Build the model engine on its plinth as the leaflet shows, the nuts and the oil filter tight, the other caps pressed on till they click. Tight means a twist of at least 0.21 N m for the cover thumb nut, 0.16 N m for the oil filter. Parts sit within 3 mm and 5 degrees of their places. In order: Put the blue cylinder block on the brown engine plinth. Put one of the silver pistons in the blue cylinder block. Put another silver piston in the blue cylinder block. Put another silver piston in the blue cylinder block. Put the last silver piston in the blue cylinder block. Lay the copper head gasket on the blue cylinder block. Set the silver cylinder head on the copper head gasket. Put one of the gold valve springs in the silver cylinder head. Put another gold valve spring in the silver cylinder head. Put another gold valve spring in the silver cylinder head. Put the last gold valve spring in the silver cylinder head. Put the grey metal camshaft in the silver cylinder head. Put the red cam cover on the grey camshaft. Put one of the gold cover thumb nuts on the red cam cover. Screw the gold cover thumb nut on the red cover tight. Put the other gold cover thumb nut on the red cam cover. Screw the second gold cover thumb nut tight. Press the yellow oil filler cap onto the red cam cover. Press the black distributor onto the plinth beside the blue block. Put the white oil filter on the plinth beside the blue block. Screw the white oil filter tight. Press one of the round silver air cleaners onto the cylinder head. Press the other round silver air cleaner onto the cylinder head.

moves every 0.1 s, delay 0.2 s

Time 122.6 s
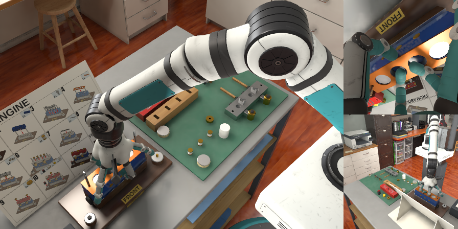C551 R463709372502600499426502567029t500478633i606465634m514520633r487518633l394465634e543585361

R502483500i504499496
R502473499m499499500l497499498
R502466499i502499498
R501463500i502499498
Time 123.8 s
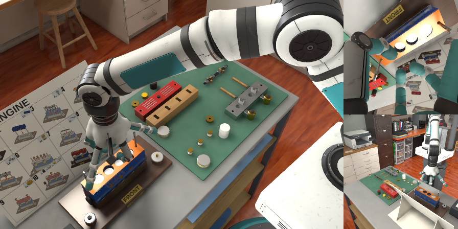C551 R463687372501600499426501567028t500478633i612464630m513518633r487518633l387463629e552576360

Rt500492506m505506506r495506506
Rt500475514m517523515r483523515
Rt500452515m530541515r470541515
Rt500445507m530542507r470542507
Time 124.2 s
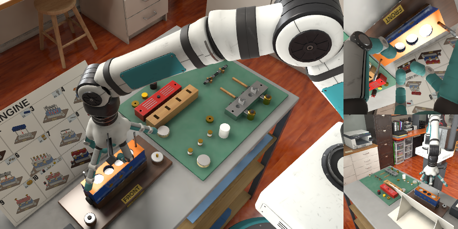C551 R463687372502600499426502567063t500461644i612464629m524532645r476532645l387463629e552576360

Rt500462500m524533499r477533499
Rt500479496r487518496
Rt500492498
hold
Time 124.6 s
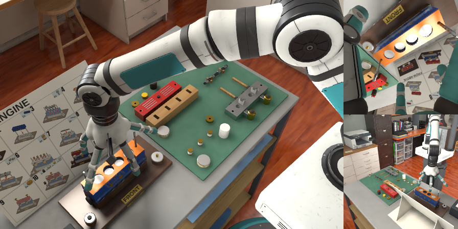C551 R463687372502600499426502567158t500413648i613464629m552571648r449570648l387463629e552576360

hold
R506495503t500506500m499498500r501499500
R511491508t500511500m497495500r503496500
R520489515t500512499m495493499r505493500
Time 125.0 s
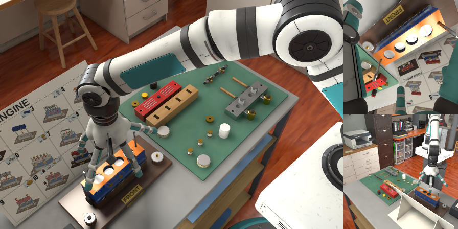C551 R464686373502600499426502567158t500414647i613464629m552571647r448572647l387463629e553576360

R528491522t500509500m494493499r506492500
R535494528t500506500m494492499r506492500
R539496531t500505500m494492500r506492500
R541497532t500504500m494492500r506491500
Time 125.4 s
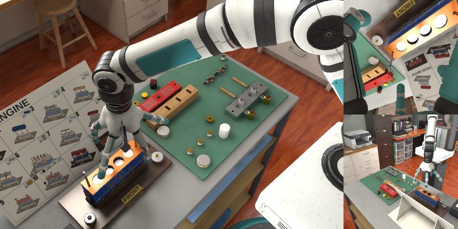C551 R474683382501600499426501567137t500425647i613464629m545563647r454563647l387463629e561570363

R541499532t500505500m494492500r507491500
R541500532500501500500t500506500m494491500r507491500
R541501532t500507500m493491500r507491500
R541502532501500500500t500507500m493491500r507491500
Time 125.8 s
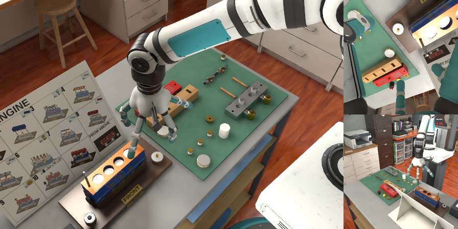C551 R494683397501600499427501568112t500433647i613464629m537551647r463551647l387463629e572565366

R541503532t500507500m493491500r507491500
R541503532t500508500m493491500r507491500
R541503532t500508500m497496500r503496500
R541505532t500508500m497496500r503496500
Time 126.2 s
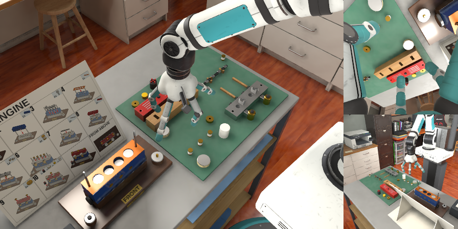C551 R511685412500600499426501568088t500442647i613464629m529540647r471540647l387463629e580562368

R541505532t500509500m498496500r502497500
R540506532t500505500m498497500
R540507532t500505500
R541509532t500503499m499498499r502497499
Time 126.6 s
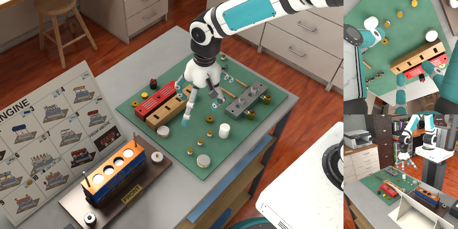C551 R528687426500600499426501568077t500451647i613464629m527537647r473537647l387463629e586561371

R541509532t500506499i497501503m497495499r503495499l502501502
R540510532t500501500i501500500m500500501r500499500l500500499
R539512531t500500501m501501500r499502500l499500499
R539514531m501502500
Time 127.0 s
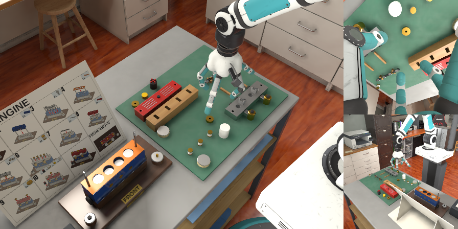C551 R545692440500600499426501568071t500455646i613464629m526535647r475534646l389464630e589562377

R538516530
R537519529
R534522527
R528524521i502499498
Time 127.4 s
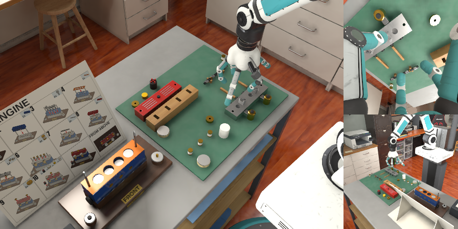C551 R561700453501600499426501568074t500455647i612464630m526536646r474537646l387463629e591564386

R520524515
R511520508501501500500
R505515503501502501500i500500499
R502507500
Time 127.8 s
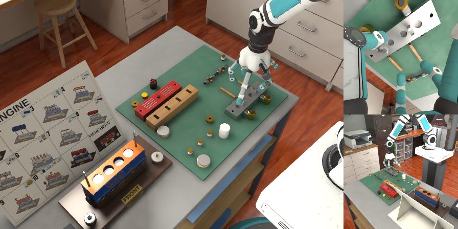C551 R568710459500600499427501568074t500455647i613463629m526536646r474537646l387464629e592569396

hold
hold
Ri500500501
hold
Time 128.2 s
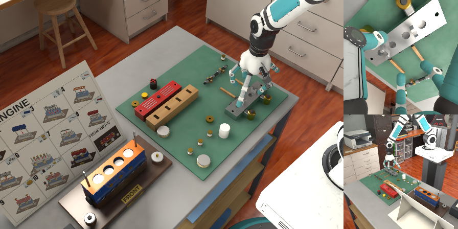C551 R569711459500600500427500569074t500455647i613464629m526536646r474537646l387464629e592570397

Ri500500501
R500500499
R499500499
hold
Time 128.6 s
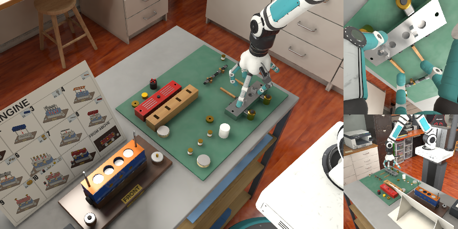C551 R568711458500600500427500569074t500455647i612464630m526536646r474537646l387464629e591570397

hold
Ri502499498
hold
R501504500
R501512500
R502521500
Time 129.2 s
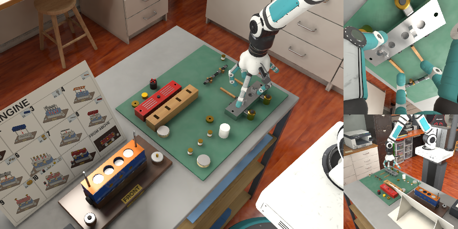C551 R568711459500600500427500569074t500455647i613463629m526536646r474537646l387464629e591570398

R502526500
R501526500
R501521499
R501516499
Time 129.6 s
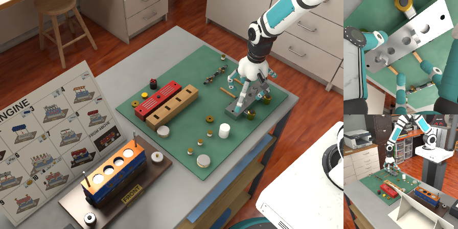C551 R569721459500600500427500569074t500455647i613463629m526536646r474537646l387464629e589576404

R501512499
R501508500
hold
hold
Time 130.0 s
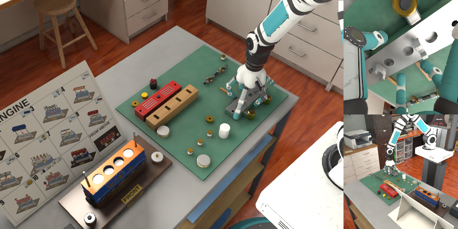C551 R569728459500600500427500569074t500455647i613463629m526536646r474537646l387464629e587579408

Rt500503499m499499500r500499500
Rt500506499m497496500r502496500
Rt500509499m495493500r504493500
Rt500510500m494492500r506491500
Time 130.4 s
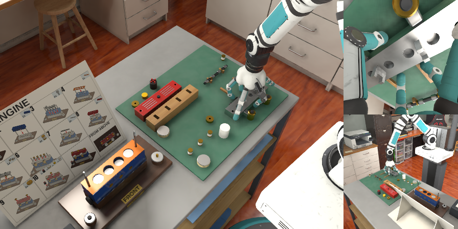C551 R569728459500600500427500569070t500457646i613463629m525535646r474536646l387464629e588579408

Rt500499500m501500500r503496500
Rt500511496i498501502m495492497r505493497l503501503
Rt500523489i495502504m489483492r511484492l506502505
Rt500532484i493502506m484477488r515478488l506502505
Rt500530485i494502505r513478489l506502505
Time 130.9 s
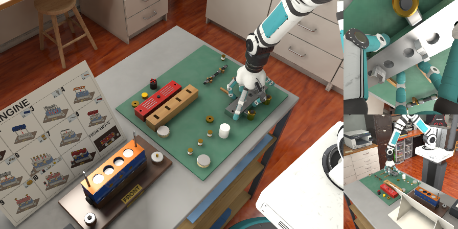C551 R569728459500600500427500569061t500461646i611464631m522532646r479532646l389464631e587579408

Rt500530486i494502505m486476489r511477490l506502505
Ri494502505l506502505
Ri494502505l506502504
hold
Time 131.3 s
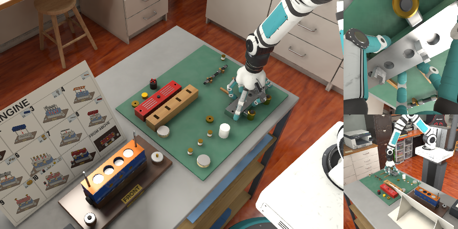C551 R569728459500600500427500569059t500462646i606466635m521531646r480532645l395466636e587579408

R501497500m487476489r509476490l506502504
R500489500
R499478498
R495464494
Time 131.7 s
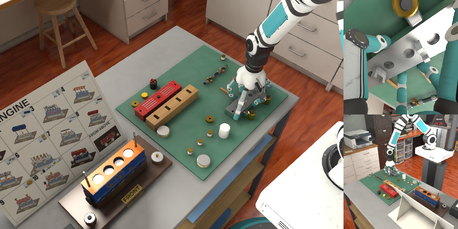C551 R569727459500600500427500569059t500462646i605466636m521531646r480531645l395466636e588578407

R490453491t500531485m489475489r509476490
R481449485
R473451479
R466456474
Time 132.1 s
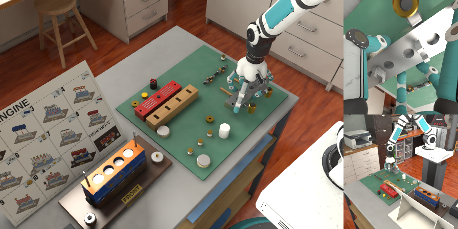C551 R565712456500600500428499569059t500462646i605466636m521531646r480531645l395466636e590569394

R462461470m490474489r508475490
R459465468
R457469467
R455473467
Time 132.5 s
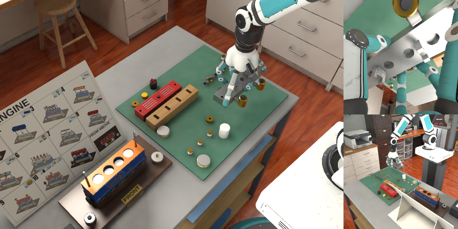C551 R550694445500600501428499569059t500462646i605466636m521531646r480531645l395466636e590562379

R454476466m491474489r507475490
R454479465
R454481464
R453483464
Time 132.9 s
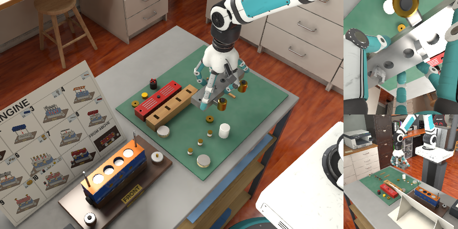C551 R528682428500600501428500569059t500462646i605466636m521531646r479531646l395466636e588560371

R452485464
R452487463m492474489r506475490
R452489463
R452491463
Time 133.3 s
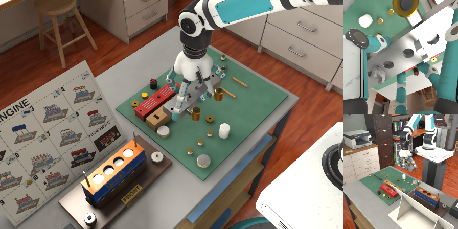C551 R510676415500600501428500569059t500462646i605466636m521531646r479531646l395466636e582561367

R452493463
R452495463t500531485m493474489r505475490
R452497463
R452500463
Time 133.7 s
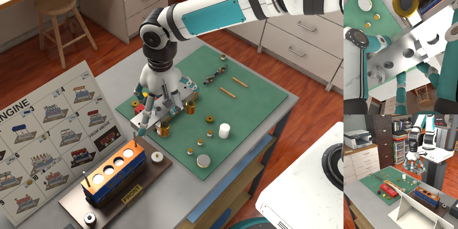C551 R486673397500600501428500569059t500462646i605466636m521531646r479531646l395466636e572565365

R453503464
R457509468
R465513473m494473489r504475490
R478515483
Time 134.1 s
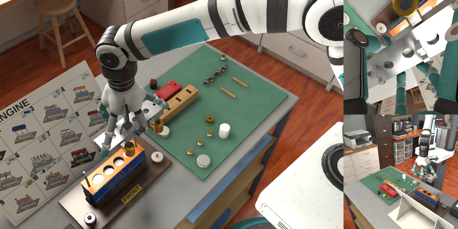C551 R465675381500600500428500569059t500461646i605466636m521531646r479531646l395466636e557573362

R490514492500501501500
R498508497
R501501499m495473489r503475491
hold
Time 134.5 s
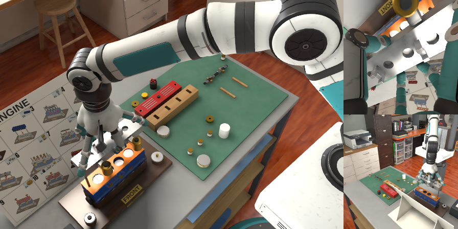C551 R458681376500600501428500570059t500461646i605466636m521531646r479531646l395466636e551577361

hold
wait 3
R503497501
Rm496473489r502475491
hold
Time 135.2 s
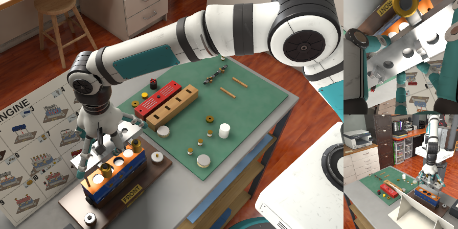C551 R458681376500600500428500570059t500461646i605466636m521531646r479530646l395466636e551577361

hold
hold
R501500499499499500500
R501502499499498500500
R501503500499497500500m497473489r501475491
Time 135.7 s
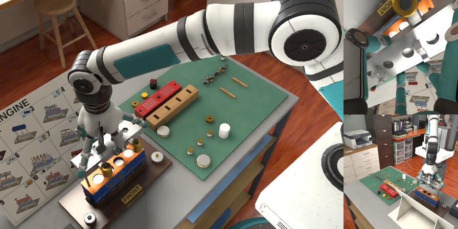C551 R458682376500600500427500569059t500461646i605466636m521531646r479530646l395466636e551577361

R502502500499497500500
R502502500
R502503500
R501503500
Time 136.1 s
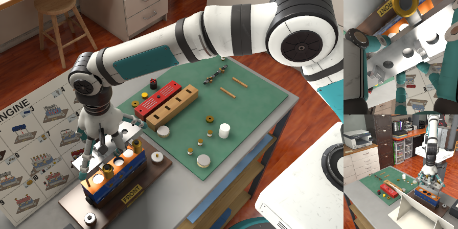C551 R458684376500600499425501567059t500461646i605466636m521531646r478530646l395466636e550578362

R501502500
R502502499r500475492
R502502499
R502501500
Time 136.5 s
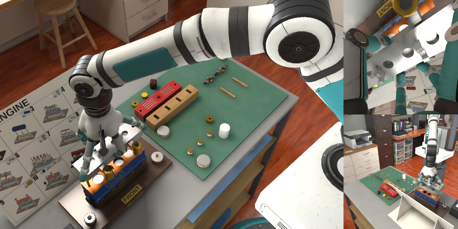C551 R458685376500600499425501567059t500461646i605466636m521531646r478530646l395466636e550579362

hold
Rm498473489r500475491l506502504
hold
R501499500
R501507500
R502516500
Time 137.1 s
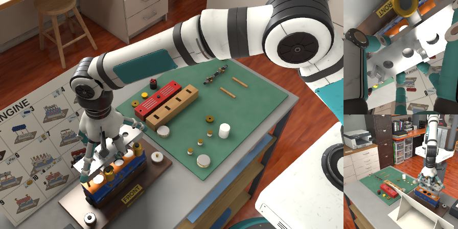C551 R458686376500600499425501567059t500461646i605466636m522530646r478530646l396466636e549579362

R502521500
R502521500m499473490r499475492
R502518499
R502515499
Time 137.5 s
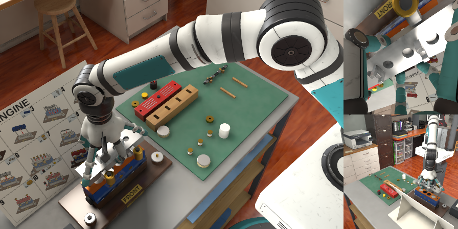C551 R458695377500600499425501567059t500461646i605466636m522530646r478530646l396466636e546582363

R502511500
R502508500
R501507500
R501506500
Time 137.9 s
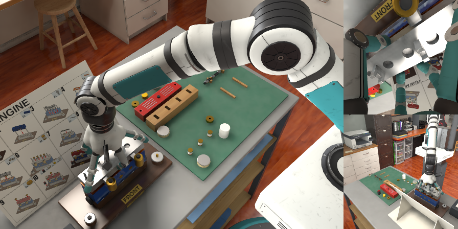C551 R458701376500600499425501567059t500461646i605466636m522530646r478530646l396466636e544584363

Rm500472490r498475492
R502499500
hold
hold
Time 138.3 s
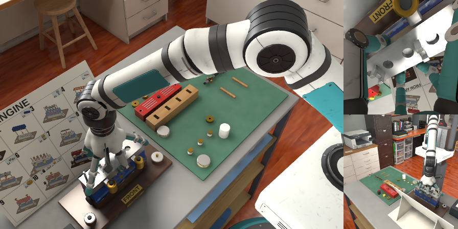C551 R458703376500600499425501567060t500461646i605466636m522530646r478530646l396466636e543585363

Rt500517494i498501502m498486496r500487497l503501502
Rt500501500i501500500m500499500r500499500l500500501
Rt500499500m501500500r499500500
Rm501500500r499500500l501500500
Rt500500499i501499499m501500500r499500500l502501501
Ri503499498m501500500r498500500l501500500
Rt500497500i499500501m503503500r497503500
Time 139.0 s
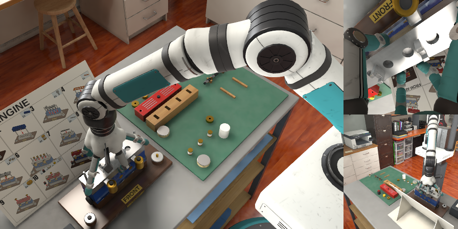C551 R458703377500600499425501567064t500458646i606466635m522532646r478532646l395466636e543585363

Rm504503500r496503500
Rl501500501
Rt500501500m501500500r499500500
R501495500t500501500
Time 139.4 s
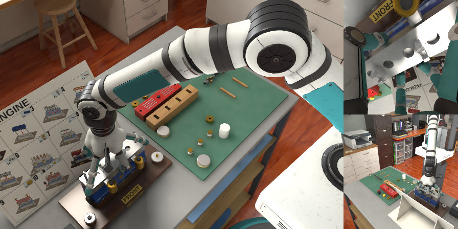C551 R458703376500600499425501567071t500456646i606466635m526535647r474535646l395466635e543585363

R501488500i498500501
R502478500i499500501r501500500
R502469500t500499500i503499497m500501500r500501500l497499497
R502464500i506498495m501501500l494498495
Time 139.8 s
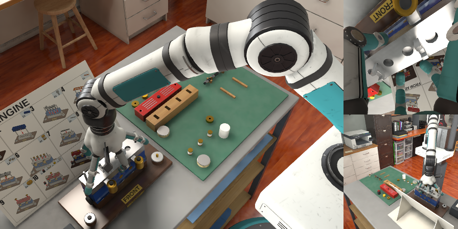C551 R458700376500600499425501567070t500457646i604466636m526535647r474534646l396466636e545583363

R501463500i506498495r499502500l493498495
R501468500i505499496m501501500l495498496
R501477500l497499498
R502487500i502499498
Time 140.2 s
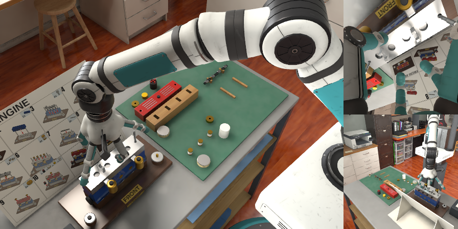C551 R458686376500600499425501567072t500456646i611464631m526536647r474536646l389464631e550578362

hold
R501498499l499500499
hold
hold
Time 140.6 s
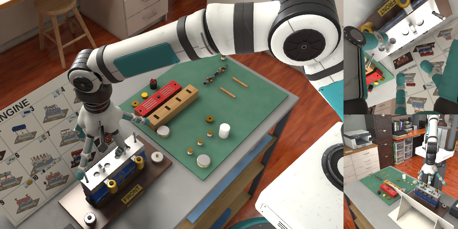C551 R458681376500600499425501567073t500456646i613463629m527536647r474536646l389464631e551577362

R502499500
R503498501t500501500m499499500r501499500
R508494503500501500500t500504500m497496500r503496500
R516490507500503500500t500508500m495493500r505493500
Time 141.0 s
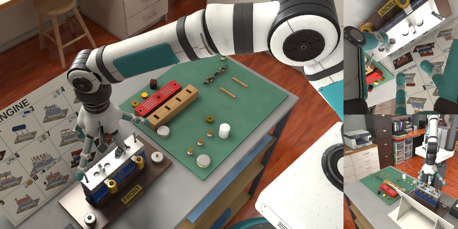C551 R459681377500600499425501567072t500456646i613463629m526536647r474536646l389464631e551577362

R528491513500506500500t500510500m494492500r506492500
R539495519500508500500t500511500m493491500r506491500
R547501524500510500500t500511500m493491500r507491500
R552505525500511499500t500511500m493490500r507490500
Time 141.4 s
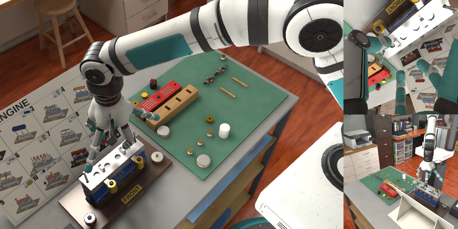C551 R469678382500600499431501572052t500467646i613463629m520528647r480528647l389464631e559571363

R553510525501511499500m495493500
R552513525501510500500t500507497i499501501m495494497r504494497l500500499
R551516525501510500500t500501500i500501500m499499500r501499500l498500498
R551519525500510499500t500502501m499498500r502498500
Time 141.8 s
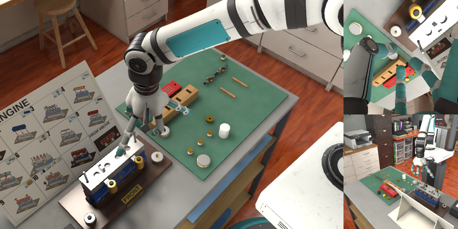C551 R491683393500600499443500582028t500478646i612463630m513518646r487518646l389464631e572564365

R549524524500510499500t500507497i499500501m496494497r504494497l498499498
R547528523501510500500t500499500i501499499m500499500r500500501l497499497
R543533521501509500500t500499500m500500501r500500501
R538538518501507499500t500509496i498500502m495494496r504494496l499499499
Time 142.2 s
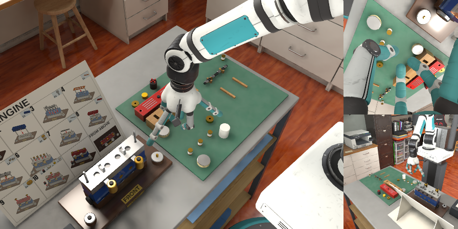C551 R514695405499600500458500591022t500481645i613463629m511515645r489516646l390465632e579562368

R528540513501505499500t500498502i500500499m500501501r500500501l497499497
R519538509t500499501i501500499m499499500r501499500
R511530505500501500500t500505497i498501502m496495497r504494497l501500500
R506520502500502500500t500498501i501500499m502502501r499502501l497499497
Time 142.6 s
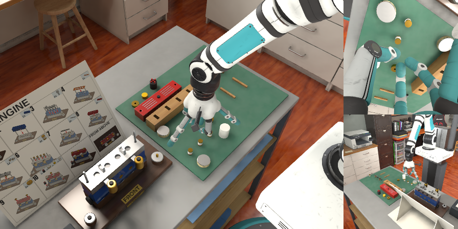C551 R524710410500600500464500593019t500482645i612464630m510514645r490514645l390464632e574566375

R503509500l497499498
R502502499m504505503l495498495
Rl497499497
hold
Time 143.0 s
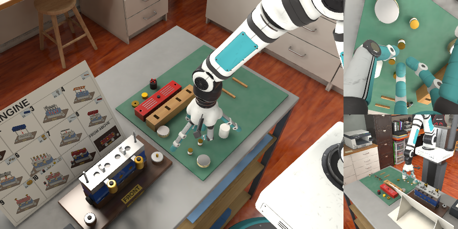C551 R525716410501600500465500594022t500480646i612464629m511515646r489515646l389464630e571568378

R501501500
R500509501501500501500
R500518501
R500522500
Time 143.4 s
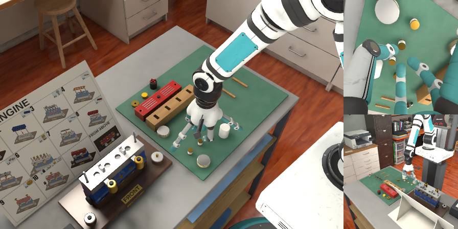C551 R525718410500600500465500594023t500480646i612464629m512516646r489516646l387463629e570569379

R501521500
R502516500
R502511500
R501506500
